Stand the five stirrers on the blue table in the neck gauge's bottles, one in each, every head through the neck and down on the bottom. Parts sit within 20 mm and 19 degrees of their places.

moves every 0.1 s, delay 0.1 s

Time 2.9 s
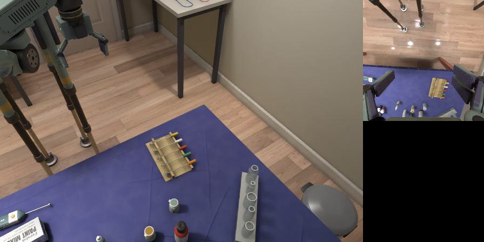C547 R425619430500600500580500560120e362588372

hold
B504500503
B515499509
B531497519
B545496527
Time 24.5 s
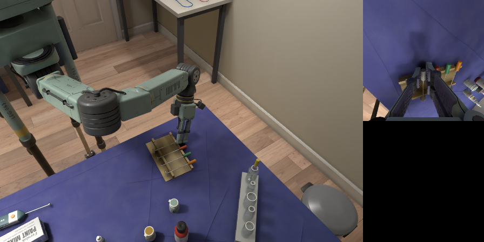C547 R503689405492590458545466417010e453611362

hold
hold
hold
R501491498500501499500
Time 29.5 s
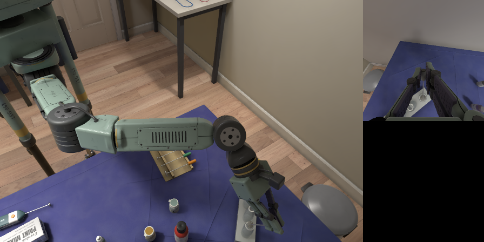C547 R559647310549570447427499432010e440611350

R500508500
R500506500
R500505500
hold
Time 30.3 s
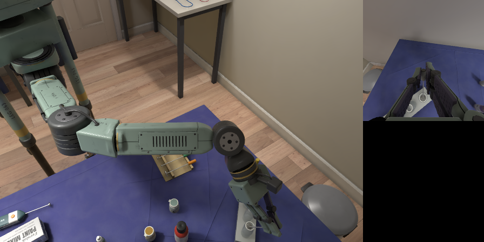C547 R559651310549570448427499432010e439613350

R489498511488501489500
R487500514486500487500e474501485
R486506515485499487500
R487511515485500487500
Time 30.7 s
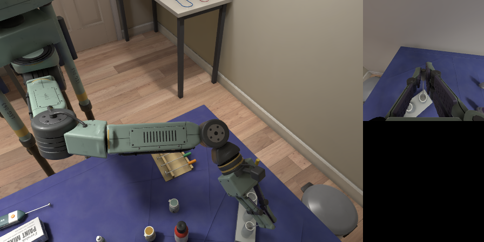C547 R556651313555557439426499432010e431612345

R488513513487500488500
R490515512489500490500
R494516506493500494500
R499516503
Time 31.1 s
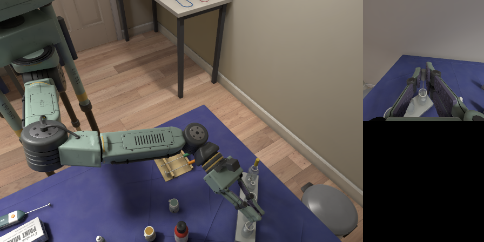C547 R550656319564531430427499432010e425617341

R501512500
R500510500500500500510
hold
hold
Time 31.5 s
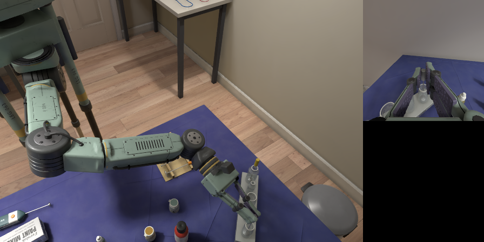C547 R550661320565528429427499432010e426622340

hold
hold
hold
hold
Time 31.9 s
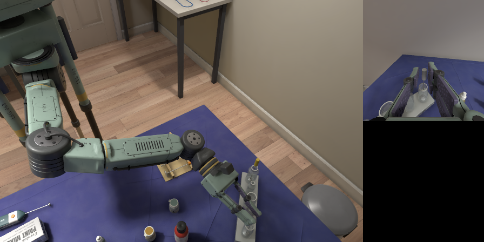C547 R550662320565528429427499432020e425622340

hold
hold
hold
hold
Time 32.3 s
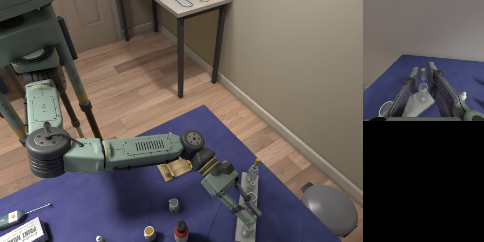C547 R550662320565528429427499432020e425622340

hold
hold
hold
hold
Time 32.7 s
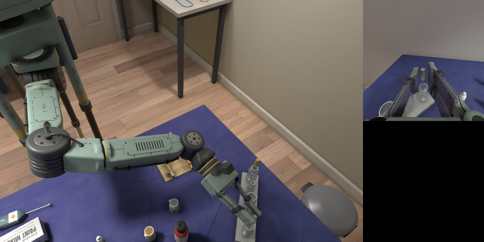C547 R550662320565528429427499432020e425622340

hold
hold
hold
hold
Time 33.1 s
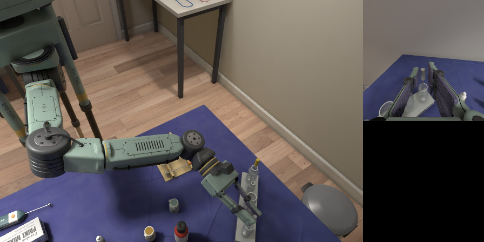C547 R550662320565528429427499432020e425622340

hold
hold
R496495506500499502500e497490500
R491489512500498504500e494482500
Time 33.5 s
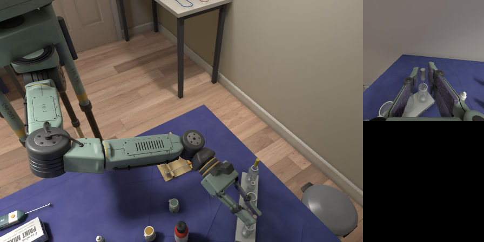C547 R550662320565528429427499432020e425622340

R488488519500495510500
R486495523501493515500
R485499528500492517500
R484501531500491518500
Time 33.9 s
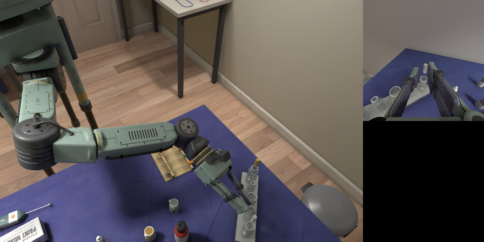C547 R545658328565538434433488427020e422614340

R483502534500491518500e496472507
R482503536501491518500e495481504
R481504539500492518500e498495501
R480505541500492518500e499507497
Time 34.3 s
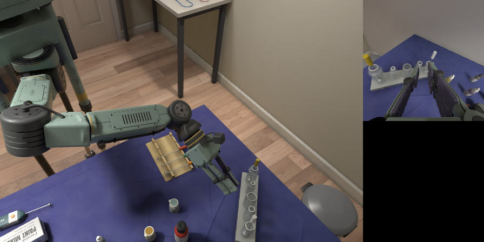C547 R537659342562553442448473419020e420604342

R479506543500491518500e503503500
R478506544501491518500e506496504
R478507545500491518500e511502504
R479508544500492518500e514504504
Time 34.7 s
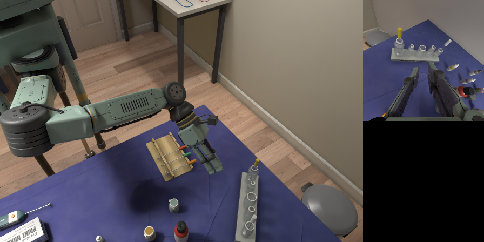C547 R528661360554567449466462414020e420604342

R478509544500491519500
R479508545500491519500
R479508542500492518500
R480508540501492518500
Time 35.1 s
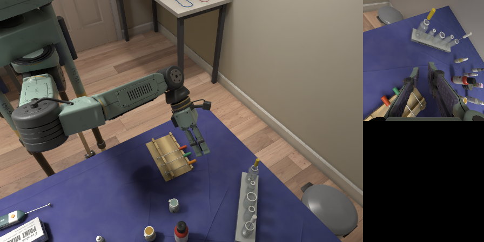C547 R519664377541579455488455411020e426603345

R481508538501491518500
R483508535500491518500
R485509532500492518500
R487509528500492518500
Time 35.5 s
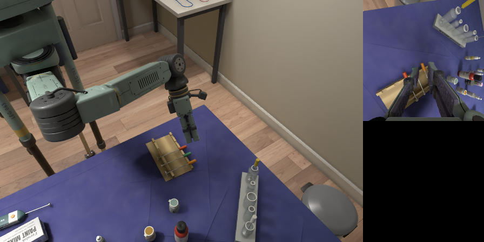C547 R511668393525587459511455411020e435601351

R489508523500491518500
R490507519500491517500
R492507513500493516500
R495506508501494514500
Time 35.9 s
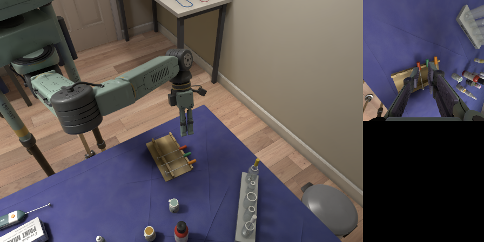C547 R506671402508591460532460414020e443602357

R497505503501495510500
R498504499500497506500e504497505
R499504498500498504500e501495503
R499504498500499502500
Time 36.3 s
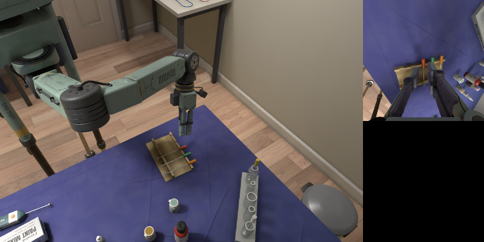C547 R505673403498592461542465416020e447603359

R498505498
R498505497
R499504497
R499503498
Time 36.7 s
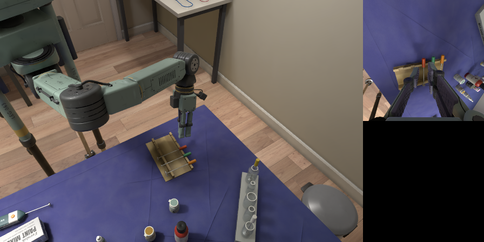C547 R505675402497592461543466417020e447603359

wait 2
R500500500
hold
R500501499
R501506498500499501500
R502512496
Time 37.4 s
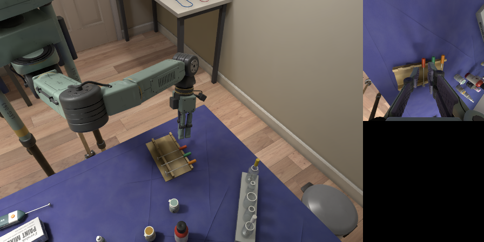C547 R504676401498592461543466417020e446603359

R504519494
R504522493
R504522493
R503519494
